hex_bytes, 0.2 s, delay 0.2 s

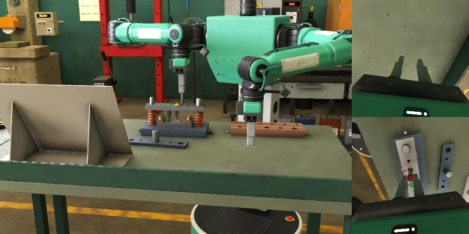R 20 300 1472, 0 100 0, -18 0 -98, 14. L 215 380 1105, 0 100 0, -18 0 -98, 32. Base. Camera 474, 0 27 96, 100 2 0

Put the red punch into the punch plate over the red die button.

8008038CC800800800FFF800800800800800800B5D800800800
